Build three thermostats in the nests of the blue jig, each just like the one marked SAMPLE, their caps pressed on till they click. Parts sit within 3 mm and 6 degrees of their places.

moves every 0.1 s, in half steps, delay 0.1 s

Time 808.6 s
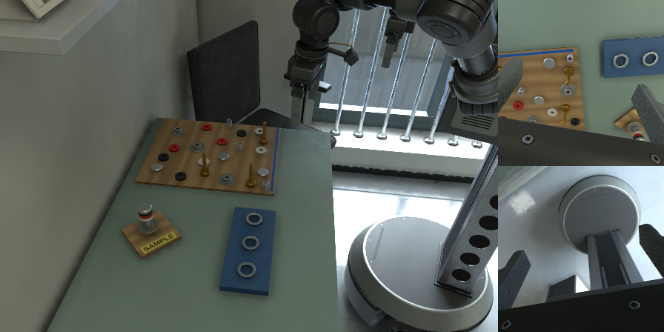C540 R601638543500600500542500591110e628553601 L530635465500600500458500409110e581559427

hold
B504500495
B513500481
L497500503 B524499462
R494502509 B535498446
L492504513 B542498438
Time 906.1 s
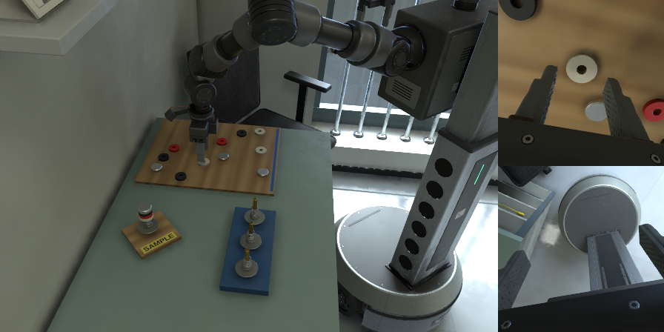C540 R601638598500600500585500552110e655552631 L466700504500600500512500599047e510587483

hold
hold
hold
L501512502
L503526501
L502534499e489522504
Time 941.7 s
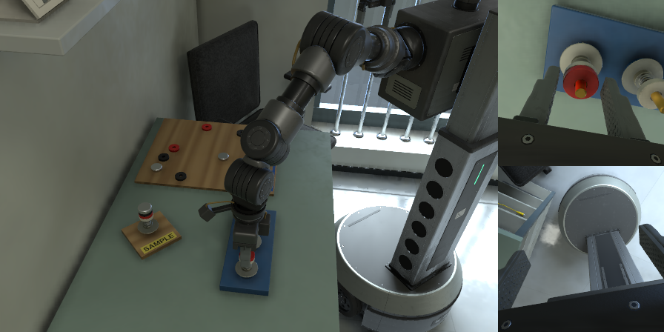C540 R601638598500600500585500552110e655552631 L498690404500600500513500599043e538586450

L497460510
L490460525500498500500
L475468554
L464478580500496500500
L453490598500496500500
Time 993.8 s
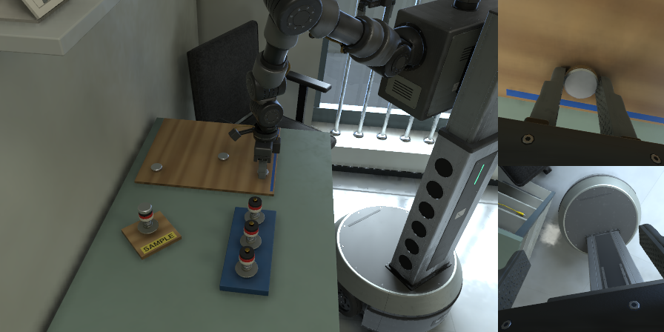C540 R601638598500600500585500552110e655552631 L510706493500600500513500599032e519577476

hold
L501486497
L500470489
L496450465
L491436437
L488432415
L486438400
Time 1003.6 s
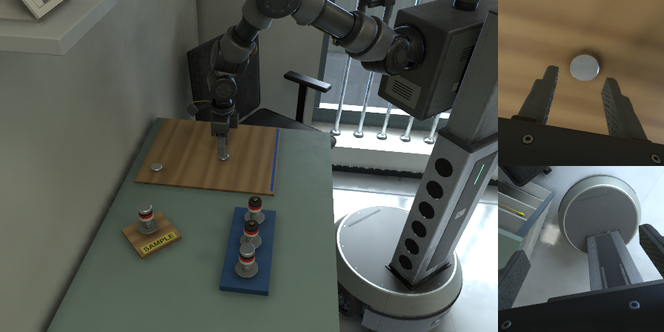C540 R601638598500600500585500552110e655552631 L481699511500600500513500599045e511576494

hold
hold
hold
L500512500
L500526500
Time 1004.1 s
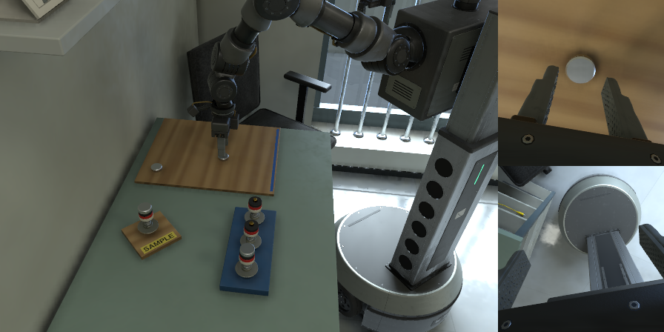C540 R601638598500600500585500552110e655552631 L481700511500600500513500599045e511576494

L500534500e483526506
L499532498
L502522499
L500510500
L500502500
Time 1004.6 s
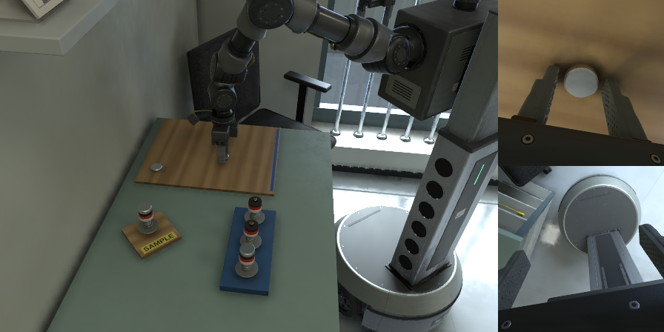C540 R601638598500600500585500552110e655552631 L481706511500600500513500599045e508581495

hold
hold
L501500502500500500481
hold
hold
L500498500
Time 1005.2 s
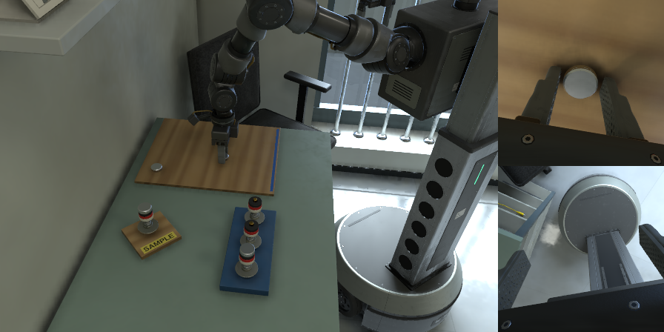C540 R601638598500600500585500552110e655552631 L481706511500600500513500599032e508581495

hold
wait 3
L504490492
L506478481
L511464455
L516454430
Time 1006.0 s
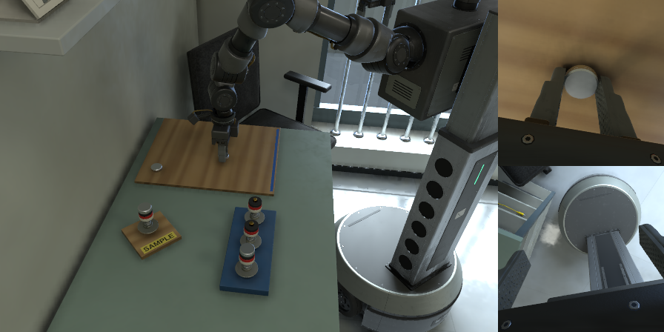C540 R601638598500600500585500552110e655552631 L481704509500600500513500599032e511578493

L521452407
L524454397
L524458393
L523458391
L523460391e540470475
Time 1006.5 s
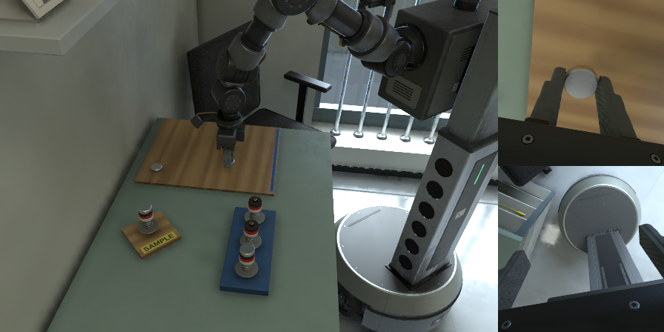C540 R601638598500600500585500552110e655552631 L487692483500600501513499599032e522567483

L523460389
L524464393
L523462389
L525466390
L525464388
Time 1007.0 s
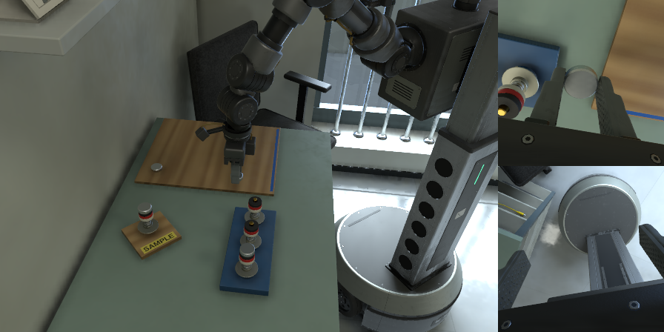C540 R601638598500600500585500552110e655552631 L493683458500600500513500599032e531563476

L525466388
L523466391
L524470397
L521472407
L516478430
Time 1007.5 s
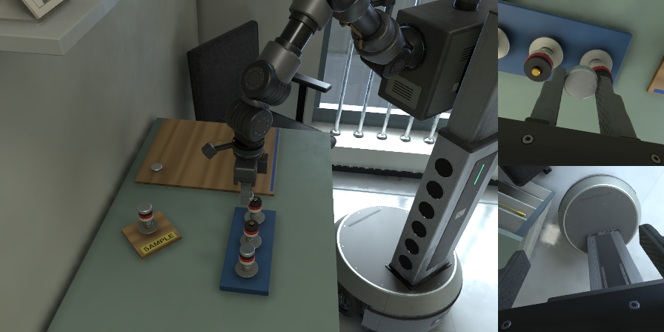C540 R601638598500600500585500552110e655552631 L499675429500600501513499599032e538564467

L510486453
L505494479
hold
hold
hold
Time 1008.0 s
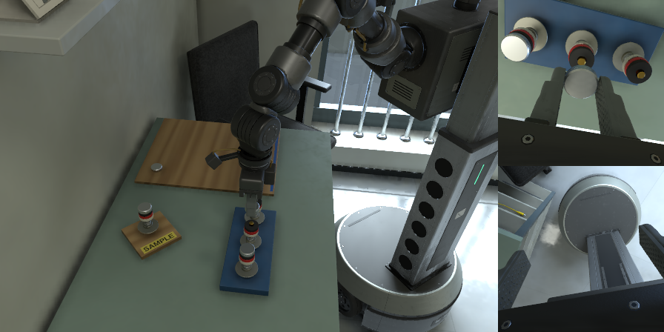C540 R601638598500600500585500552110e655552631 L501673423500600500513500599032e539565465

L501510502
L501524502
L500542500
L500552500
L500544500
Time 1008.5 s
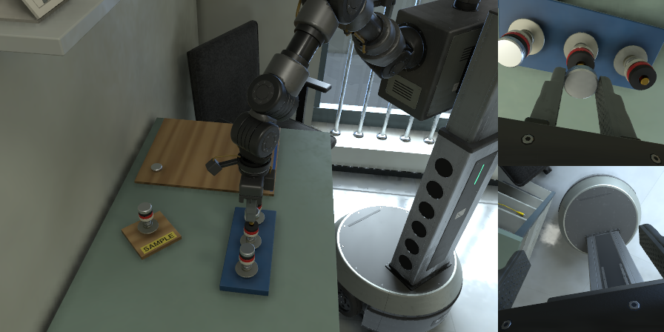C540 R601638598500600500585500552110e655552631 L501682423500600500513500599032e537569463

L500530500
L500516500
L501512502
hold
hold
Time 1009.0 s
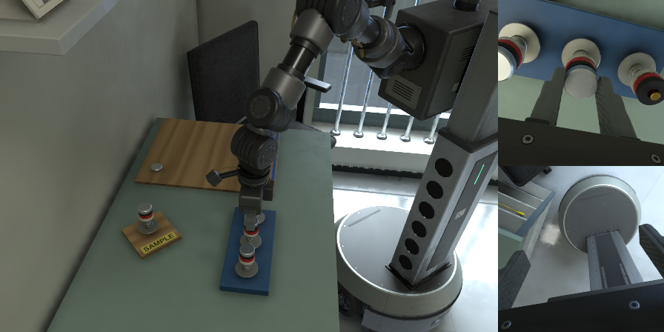C540 R601638598500600500585500552110e655552631 L500685423500600500513500599032e535572461

hold
hold
L502500499500500500510
hold
L500500500
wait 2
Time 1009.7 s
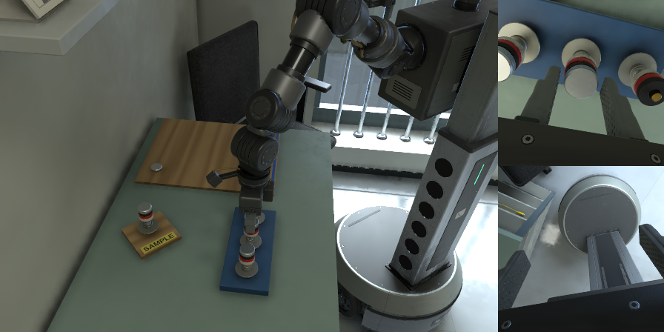C540 R601638598500600500585500552110e655552631 L500685423500600500513500599042e535572461

hold
L500494500
L500488500
L502484499
L502484499
L500488500
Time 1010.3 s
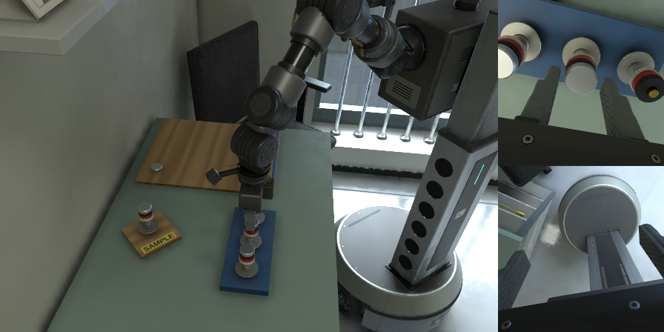C540 R601638598500600500585500552110e655552631 L501682423500600500513500599042e536570462

hold
hold
L500500500500500500460
L503500501500500500460
L503500501500500500462
